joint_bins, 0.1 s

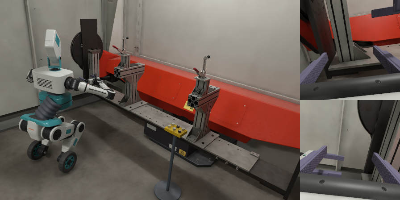R joints 58 52 -69 111 -27 16 -83, 497 5 226, 32 95 0, 95 -32 1, 128. L joints 51 53 -95 130 -47 -65 -78, 504 110 129, 95 -32 0, -32 -95 0, 128. Torso joints 38. Base. Camera -1407 -1505 1043, 85 33 -41, 39 -92 7

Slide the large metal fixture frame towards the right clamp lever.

128 128 128 128 128 128 128 255 128 128 128 128 128 128 128 255 128 149 128 128
